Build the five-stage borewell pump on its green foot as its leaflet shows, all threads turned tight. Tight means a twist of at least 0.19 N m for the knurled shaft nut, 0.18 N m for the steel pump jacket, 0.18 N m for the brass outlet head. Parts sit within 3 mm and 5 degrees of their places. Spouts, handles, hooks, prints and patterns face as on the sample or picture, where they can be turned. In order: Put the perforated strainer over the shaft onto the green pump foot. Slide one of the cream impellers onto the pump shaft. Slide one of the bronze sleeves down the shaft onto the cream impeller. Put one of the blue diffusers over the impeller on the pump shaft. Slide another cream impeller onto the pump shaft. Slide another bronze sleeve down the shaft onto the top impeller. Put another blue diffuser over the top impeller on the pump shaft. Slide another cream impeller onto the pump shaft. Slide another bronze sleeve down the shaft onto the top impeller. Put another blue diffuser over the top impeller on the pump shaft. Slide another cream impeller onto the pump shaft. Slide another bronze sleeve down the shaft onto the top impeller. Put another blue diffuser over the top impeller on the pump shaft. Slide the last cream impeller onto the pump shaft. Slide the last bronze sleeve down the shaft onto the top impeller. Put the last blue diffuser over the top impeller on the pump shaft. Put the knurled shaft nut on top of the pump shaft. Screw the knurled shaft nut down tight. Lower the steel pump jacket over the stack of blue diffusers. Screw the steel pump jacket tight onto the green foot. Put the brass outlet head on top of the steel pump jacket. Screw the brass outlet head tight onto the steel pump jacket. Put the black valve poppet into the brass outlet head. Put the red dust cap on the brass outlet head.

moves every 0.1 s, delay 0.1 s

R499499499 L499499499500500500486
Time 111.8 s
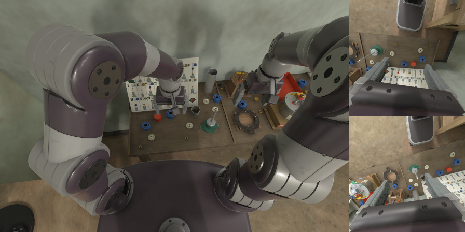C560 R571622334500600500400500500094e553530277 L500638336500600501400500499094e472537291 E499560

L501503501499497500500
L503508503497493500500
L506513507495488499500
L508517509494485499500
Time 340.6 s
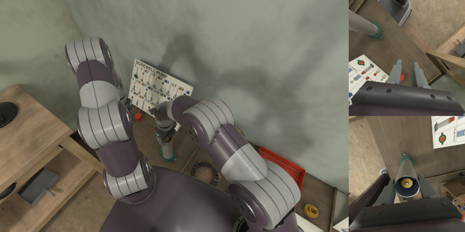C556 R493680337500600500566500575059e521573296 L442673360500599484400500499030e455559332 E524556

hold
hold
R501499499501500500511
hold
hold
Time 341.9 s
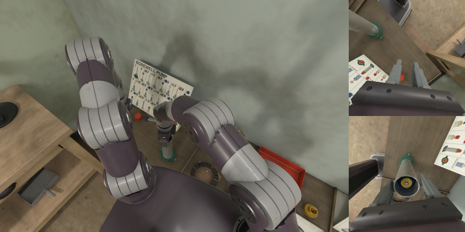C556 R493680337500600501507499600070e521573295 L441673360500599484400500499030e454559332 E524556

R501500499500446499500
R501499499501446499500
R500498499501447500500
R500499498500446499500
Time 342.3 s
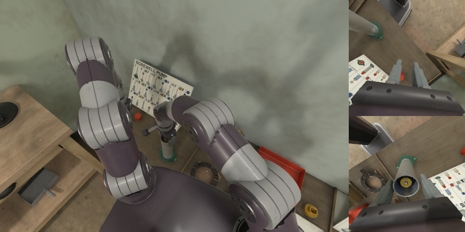C556 R493680337500600501433499574070e521573295 L441673360500599484400500499030e454559332 E524556

R501500498500446499500
R501499499500446499500
R501499499500446499500
R501499498500446499500
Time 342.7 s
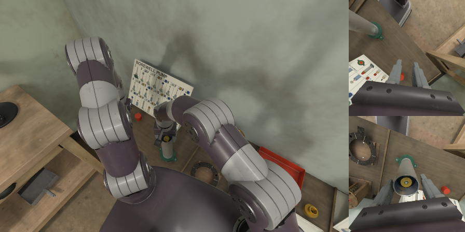C556 R493680337500600501400500502070e521573295 L441673360500599484400500499030e454559332 E524556

R500499498500446500500
R500499499500446500500
R501499499501447499500
R501499499501446499500
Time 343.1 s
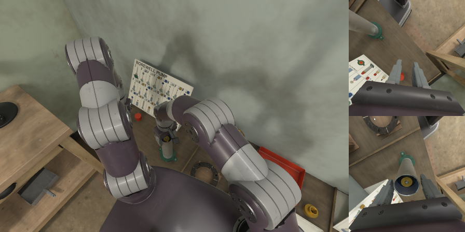C556 R493680337499600500430500429070e521573295 L441673360500599484400500499030e454559332 E524556

R500499499500446499500
R500499499500451499500
R500499499501459500500
R501499498501472500500
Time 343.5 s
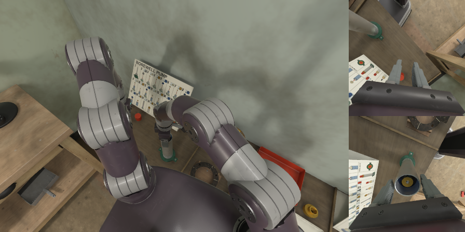C556 R493680337500600501500501400070e521573295 L441673360500599484400500499030e454559332 E524556

R501499498500488500500
hold
hold
R501499499500501500480
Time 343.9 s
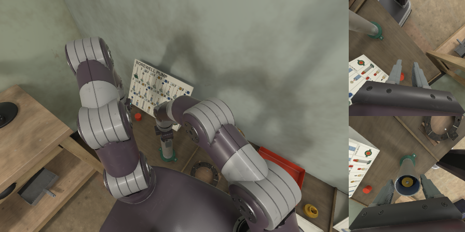C556 R493680337500600501526501403070e521573295 L441673360500599484400500499030e454559332 E524556

hold
hold
hold
R500499501501507500500
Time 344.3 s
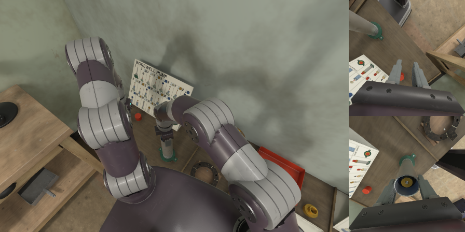C556 R493680337500600500525500403058e521573296 L441673361500599484400500499030e454559332 E524556

R500499500501519500490
R500499500501532501500
R500499500501543501500
R500499500501548501500
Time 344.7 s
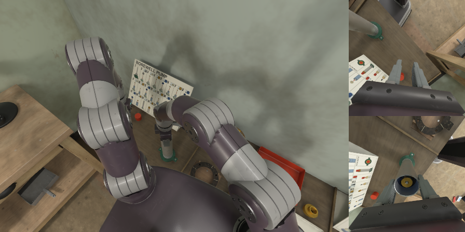C556 R493680337500600500498500400058e521573296 L441673361500599484400500499030e454559332 E524556

R500499500501550501500
R500499500501550501500
R500499500501550501500
R500499500501550501500
